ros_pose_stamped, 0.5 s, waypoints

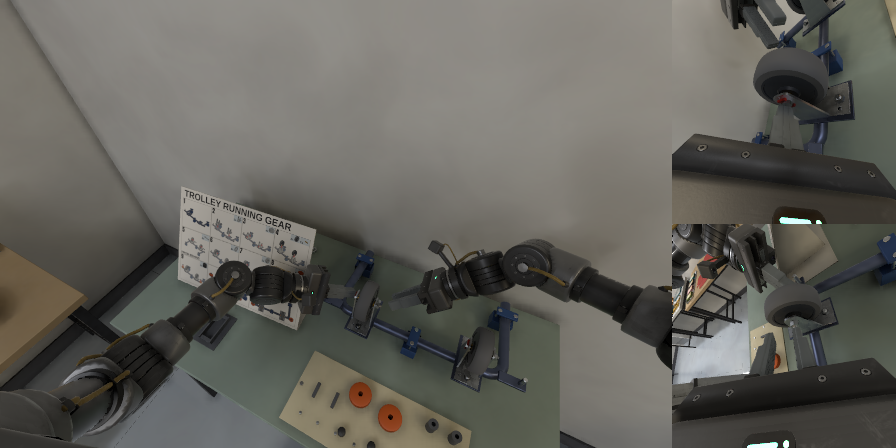R 502 -71 181, -8 79 -60, 86 -25 -45, 24. L 535 40 135, 28 -89 -37, -55 17 -82, 0. Base. Camera 131 12 816, 68 10 -73, 15 -99 0
right_pose: {position: {x: 0.5021, y: -0.0708, z: 0.1813}, orientation: {x: -0.769, y: -0.458, z: -0.187, w: 0.406}}
right_gripper: {position: 0.0244}
left_pose: {position: {x: 0.5350, y: 0.0398, z: 0.1351}, orientation: {x: 0.320, y: -0.764, z: 0.558, w: 0.053}}
left_gripper: {position: 0.0000}
base: {forward: 0.0000, left: 0.0000, turn_left: 0.000}

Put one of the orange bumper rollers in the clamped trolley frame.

right_pose: {position: {x: 0.3766, y: -0.0828, z: 0.1559}, orientation: {x: -0.685, y: -0.709, z: -0.108, w: 0.132}}
right_gripper: {position: 0.0739}
left_pose: {position: {x: 0.5335, y: 0.0387, z: 0.1360}, orientation: {x: 0.318, y: -0.764, z: 0.558, w: 0.053}}
